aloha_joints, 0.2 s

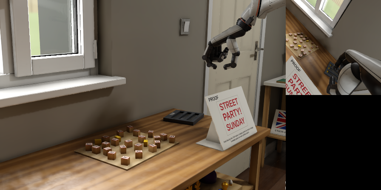R joints 43 -7 111 16 60 -74, 488 -258 1022, 0 0 -100, 100 0 0, 13, tips 24 42 155, 25 90 156, 9 62 106, -14 57 94, -31 55 85. Torso joints 403. Base. Camera 179 1162 1218, 42 -88 -21, -90 -43 1
[0.758, -0.114, 1.938, 0.272, 1.051, -1.295, 0.09, 0.024, 0.042, 0.155, 0.025, 0.090, 0.156, 0.009, 0.062, 0.106, -0.014, 0.057, 0.094, -0.031, 0.055, 0.085, 0.403, 0.000, 0.000, 0.000]

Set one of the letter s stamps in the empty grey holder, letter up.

[0.673, -0.112, 1.959, 0.260, 0.964, -1.165, 0.09, 0.025, 0.043, 0.155, 0.025, 0.091, 0.157, 0.009, 0.062, 0.105, -0.014, 0.057, 0.094, -0.030, 0.055, 0.085, 0.403, 0.000, 0.000, 0.000]
